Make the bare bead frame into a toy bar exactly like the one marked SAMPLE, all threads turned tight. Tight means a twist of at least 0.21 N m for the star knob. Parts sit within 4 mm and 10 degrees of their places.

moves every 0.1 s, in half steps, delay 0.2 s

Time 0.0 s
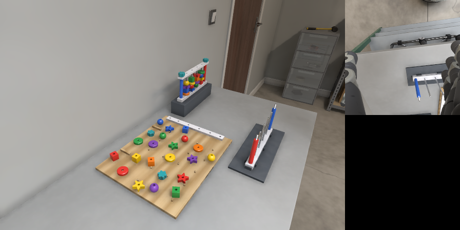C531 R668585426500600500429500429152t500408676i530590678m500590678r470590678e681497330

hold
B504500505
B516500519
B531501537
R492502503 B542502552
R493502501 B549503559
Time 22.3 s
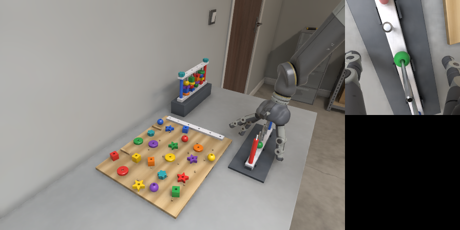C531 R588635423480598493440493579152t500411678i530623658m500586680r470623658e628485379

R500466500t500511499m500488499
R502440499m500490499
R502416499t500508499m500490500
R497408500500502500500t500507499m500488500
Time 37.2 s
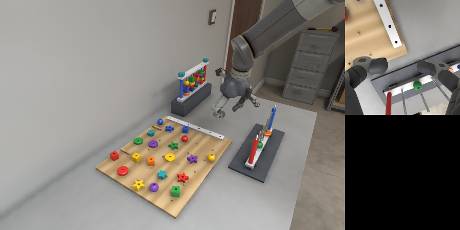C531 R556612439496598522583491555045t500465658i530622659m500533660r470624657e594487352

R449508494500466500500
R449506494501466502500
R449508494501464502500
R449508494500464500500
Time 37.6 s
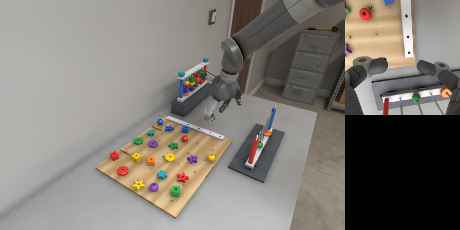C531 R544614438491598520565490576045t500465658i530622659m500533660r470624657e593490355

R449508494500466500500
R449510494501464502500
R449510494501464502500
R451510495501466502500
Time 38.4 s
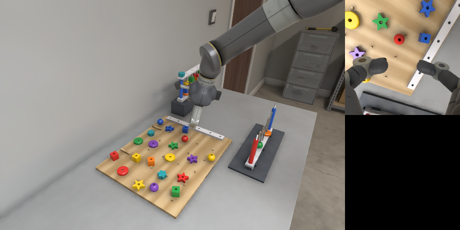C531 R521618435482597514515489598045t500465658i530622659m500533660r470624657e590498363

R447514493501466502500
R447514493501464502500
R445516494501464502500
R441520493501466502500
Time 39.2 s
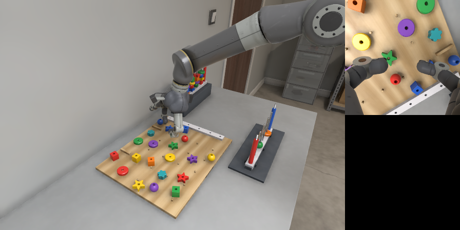C531 R496625431477597503461488591045t500465658i530622659m500533660r470624657e583517373

R455538494501478502500
R472536496501490502500
R486520498
R494506499
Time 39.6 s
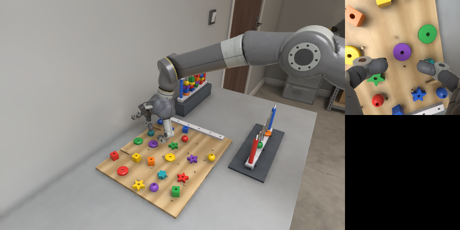C531 R484633429477597498440488579045t500465658i530622659m500533660r470624657e577536376

hold
hold
hold
hold
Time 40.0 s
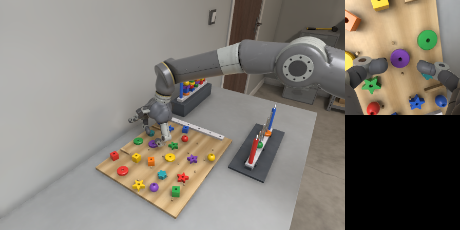C531 R483636429477597498440487579045t500465658i530622659m500533660r470624657e576540376

hold
R501498502
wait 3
R500510500
R500520500
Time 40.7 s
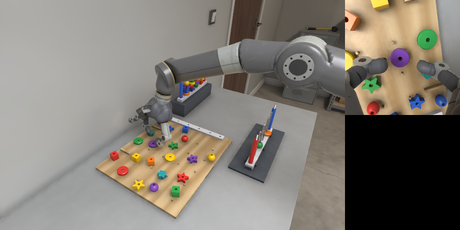C531 R483635429476597498440487579045t500465658i530622659m500533660r470624657e576540376

R500528500
R500530500
R500524500
R500516500t500502500i500502498m500496500
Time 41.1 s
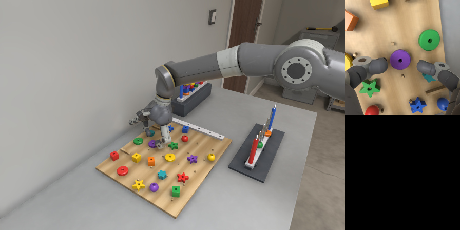C531 R483638430476597498440487579045t500465658i530622659m500533660r470624657e576542376

R500510500t500510500m500488500
R500506500m500488500
R500502500t500512500m500488500
Rt500499500m500499499
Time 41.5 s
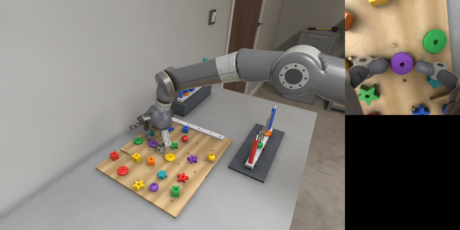C531 R483643429477597498440487579038t500467658i530622660m500529660r470624657e576545376

Rt500500498i500501499m500495497r500496504
Ri500496503m500494495r500493506
Rt500503498i500494505m500493497r500493506
Ri500494504m500494498r500492506
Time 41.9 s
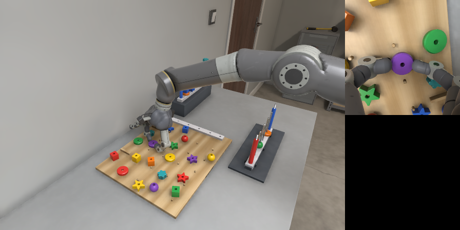C531 R483643430476597498440487579031t500471658i530621660m500525661r470624658e576545376

Ri500497502r500492506
Ri500498501r500492506
Ri500501499r500492505
Rr500493504
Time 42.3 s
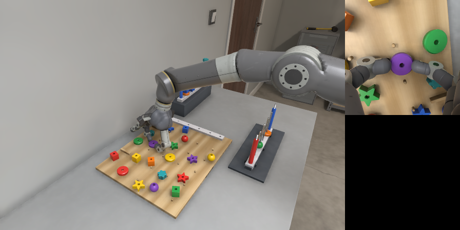C531 R483644429476597498440487579031t500470658i530610669m500525660r470614665e576545376

R500502500
Rr500495503
Rr500495503
hold
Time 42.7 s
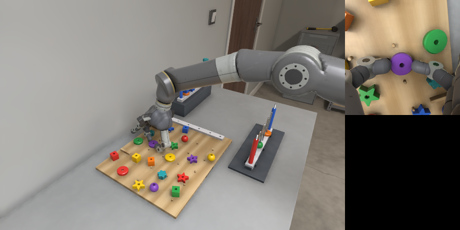C531 R483644429476597498440487579031t500470658i530606671m500525660r470605671e576545376

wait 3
R502498499
R502492499
R503474500
R510458500
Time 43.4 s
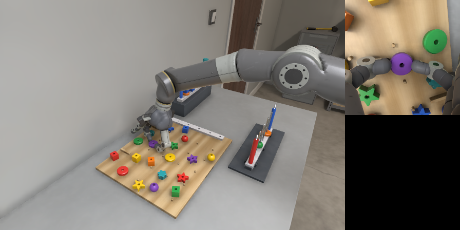C531 R483643429476597498440487579031t500470658i530606671m500525660r470601673e576545376

R533444497
R556440494
R575440495
R589448494
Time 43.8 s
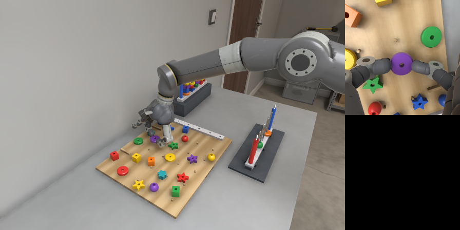C531 R486635429476597498440487579031t500470658i530606671m500525660r470601674e578534376

R595454492e565402503
R598456492e567414501
R602462494e564422494
R601466493
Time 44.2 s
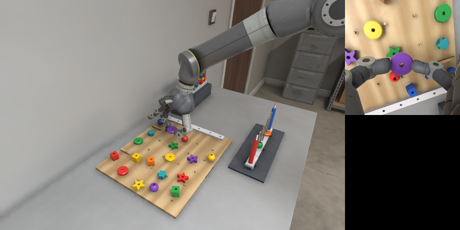C531 R504624428476597499440486579031t500470658i530606671m500525660r470601674e590509376

R601468493
R604470493
R604474493
R604476493
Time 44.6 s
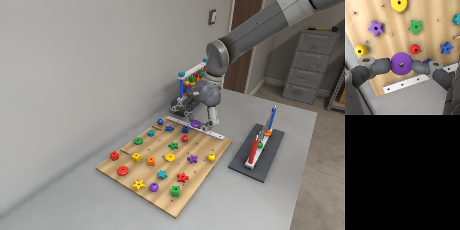C531 R527615426476597499440486579031t500470658i530606671m500525660r470601674e605492373

R605478495
R605480495
R604484493
R605488492
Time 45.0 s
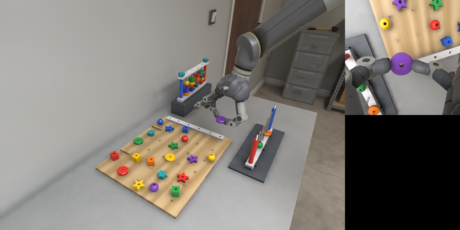C531 R550610425476597499440486579031t500470658i530606671m500525660r470601674e620481369

R605492492
R604498493
R585510495
R556522497
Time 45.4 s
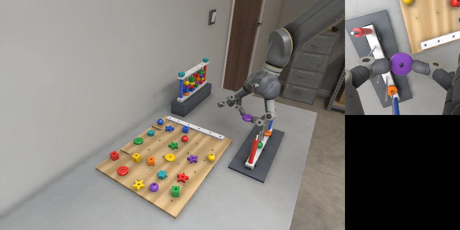C531 R574607423476597499440486579031t500470658i530606671m500525660r470601674e633473364

R529520498
R510508500
hold
hold
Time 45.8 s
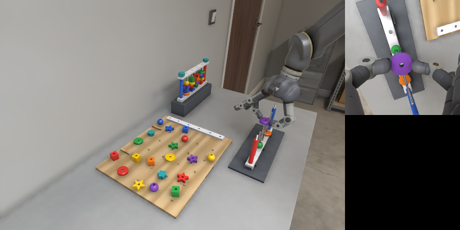C531 R587610422476597498440486579031t500470658i530606671m500525660r470601674e638472364

hold
R500502500
R499504498
R497504500
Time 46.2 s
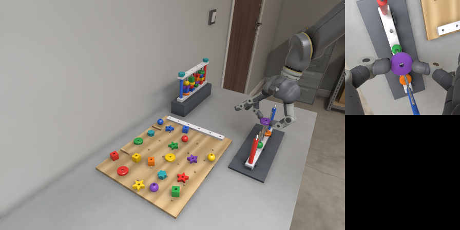C531 R587610422476597498440487579031t500470658i530606671m500525660r470601674e638472364

R498504501
R500504500
R502504499
R500506500
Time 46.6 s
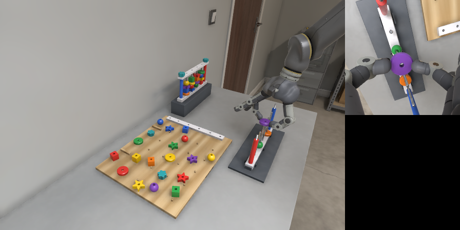C531 R587611422476597498440487579031t500470658i530606671m500525660r470601674e638472365

R500508500
R500508500
R500512500
R500528500
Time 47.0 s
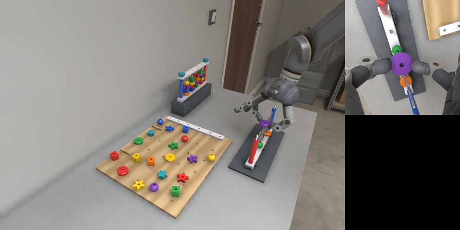C531 R587613422476597498440487579031t500470658i530606671m500525660r470601674e638473365

R500546500
R500560500
R500564500
R500558500
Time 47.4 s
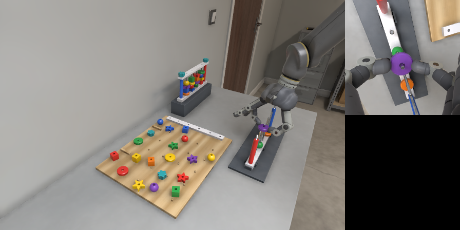C531 R587619422476597498440487579031t500470658i530606671m500525660r470601674e636475370

R500544500t500502500i500504498m500495498
R500524500500502500500t500501500i500501499m500498499
R501508502t500499500i500499500m500501500
Rt500498500i500497502m500503500
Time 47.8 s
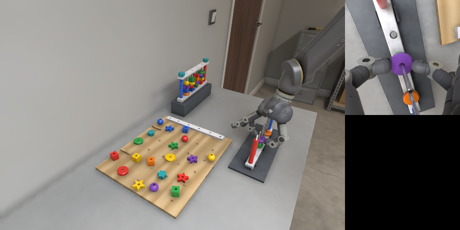C531 R587631422477597498440487579031t500470658i530606671m500525660r470601674e634482378

R500500500t500496500i500500501m500504500
Rt500495500m500505500
Rt500495500i500509494m500507500r500512493
Rt500498500i500508494r500516490
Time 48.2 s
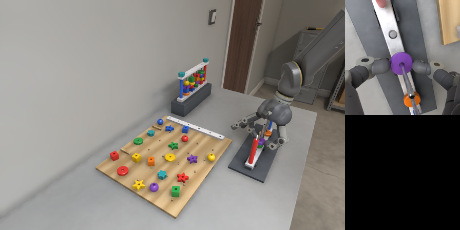C531 R587633422476597498440487579035t500468658i530606671m500527660r470601674e634483379

Rt500499500i500514490r500515490
R502496499i500510492r500512491
R502480499i500507494r500509493
R500458500i500505496r500506495
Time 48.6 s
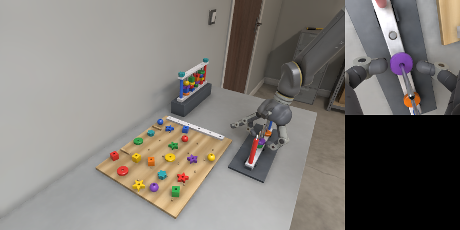C531 R587633422477597498440487579046t500464658i530613667m500533661r470615665e634482379

R500432500i500505496r500503497
R496416501t500503500i500508493m500495500
R479420509t500504500
R458436517m500495500
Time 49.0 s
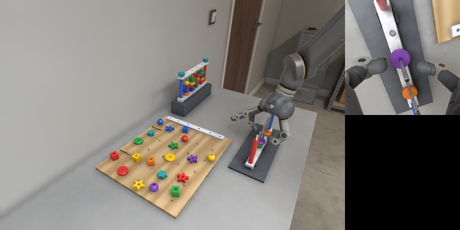C531 R587624422476597498440487579046t500464658i530619662m500534661r470623659e636478373

R434464529t500506500m500495500
R414488536500500500500t500502500i500502498m500497499r500503497
R405502538501500502500t500503500i500503497m500498500r500504497
R405508538t500500499m500498499
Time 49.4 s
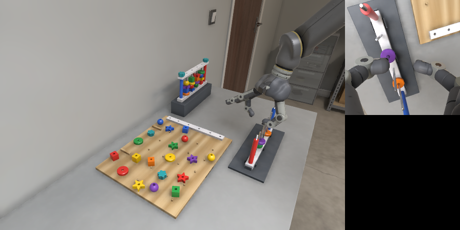C531 R579610426476597498441487579036t500468658i530622660m500528660r470621660e633474367

R408512538t500502499i500500499m500495498r500499500
R408516538502502503500t500500499i500504497m500499500r500501499
R407518537t500502499i500502498m500497499r500498501
R407520537t500502501i500505496m500502501r500503498
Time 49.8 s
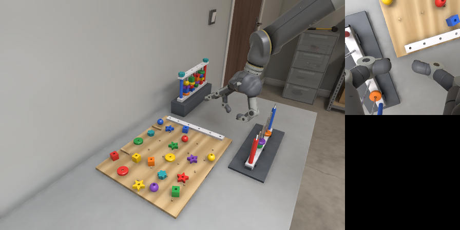C531 R558611434476597498441487579031t500470657i530620661m500524659r470623659e622483374

R408522538504502502500i500505496
R411526539
R411526536
R413530537502500503500
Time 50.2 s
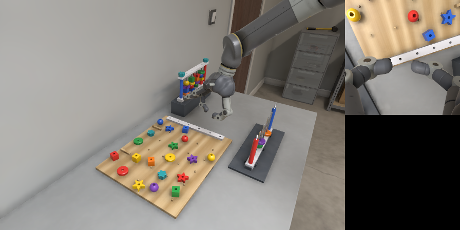C531 R537615443476597500442486580029t500472658i530622660m500524660r470625657e609495380

R413534537
R414538536502502503500
R425540533
R434542529
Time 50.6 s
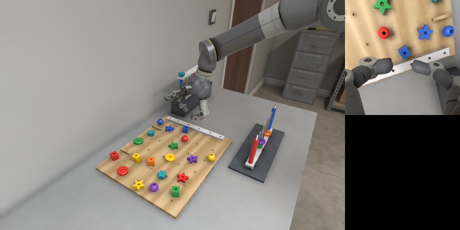C531 R517622451475597500442485580029t500472658i530625657m500525660r470624658e596514385

R448544525505500504500
R465544514
R483532508
R495514506
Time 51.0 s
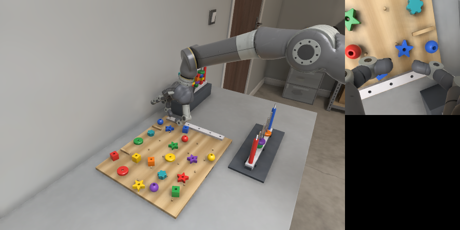C531 R502631457475597501442484580029t500472658i530625657m500525660r470624658e587538388

hold
hold
hold
R500500500
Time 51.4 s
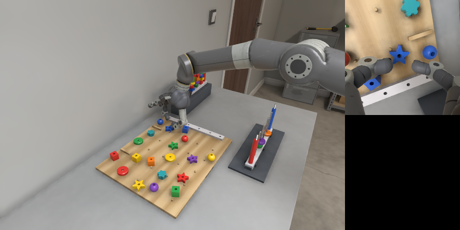C531 R500636458474596502442482580029t500472658i530625657m500525660r470624658e586544389

hold
hold
R502510499
R502522499
R500528500
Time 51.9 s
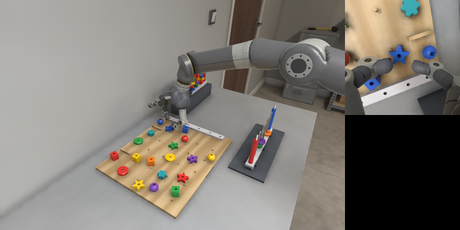C531 R500636458474596503443482580029t500472658i530625657m500525660r470624658e586544389

R500528500
R500524500
R501516502t500504500m500496500
R500510500t500505500m500495500
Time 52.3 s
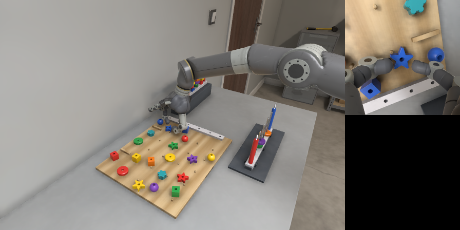C531 R500642458474596502442482580029t500473658i530625657m500525660r470624658e586547389

R500506500m500495500
Rt500501500m500499500
Rt500500499i500498501m500497498r500500499
Rt500501499i500494505m500495498r500496503
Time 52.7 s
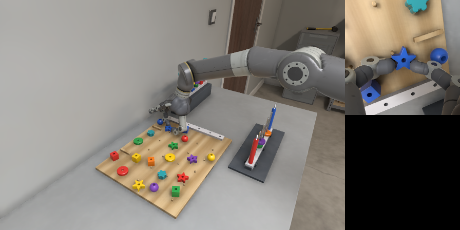C531 R500643458474596503443482580023t500476658i530625657m500522660r470624658e586549389

Ri500493506r500493506
Rt500502499i500492506m500495498r500494504
Ri500492506r500496503
Ri500492506m500496499r500497502
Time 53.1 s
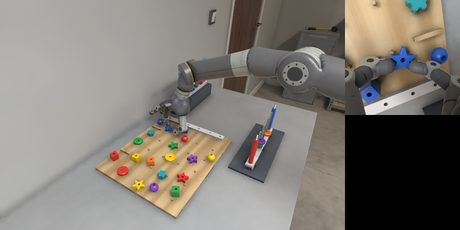C531 R500644458474596503443482580021t500476657i530619662m500520659r470616665e586549389

Rt500502500i500492505r500494504
Ri500492505
Ri500493504r500495503
R500500500i500493504r500496502
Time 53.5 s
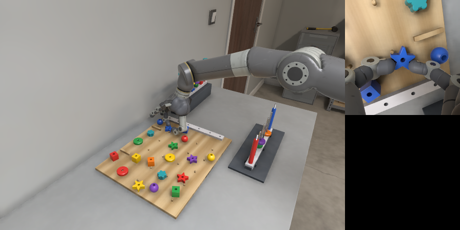C531 R500644458474596503443482580020t500476657i530608669m500520659r470610669e586549389

R500496500
R502482499r500496502
R504464499t500503499m500495498r500496502
R519448495500498500500
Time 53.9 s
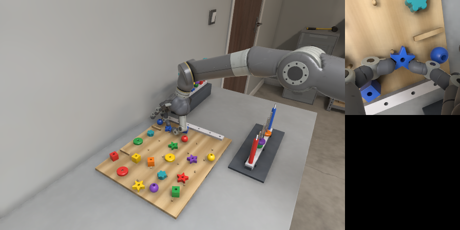C531 R501643458474596502442482580020t500476658i530601673m500519660r470605671e586549389

R541442491500492500500m500496499
R561440488500488500500t500502499i500504498m500498499r500503499
R578442483499484498500i500506497r500505497
R584450478497482500500t500503499m500497499
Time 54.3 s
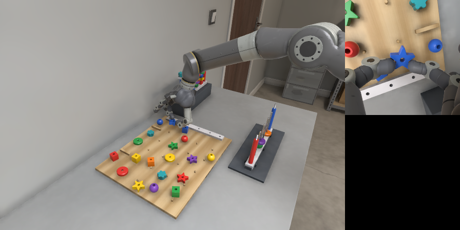C531 R507632456473596502440482578019t500476658i530601674m500519660r470602673e589534389

R588456477497482500500i500501499m500496499r500501499
R591460477499480498500t500504499i500499500r500498501
R592464479499480498500i500497501m500495498r500496502
R594468478498480497500i500497502r500496502
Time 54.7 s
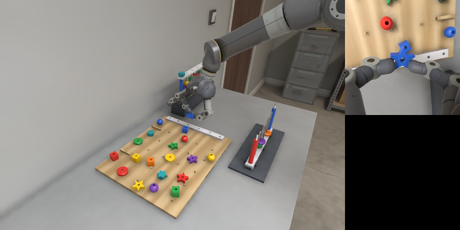C531 R523622452473596499431481570019t500477658i530606671m500519660r470606671e602511388

R595470479498478497500i500497502r500497502
R595472479499478498500
R597474478499478498500
R597476478497478500500
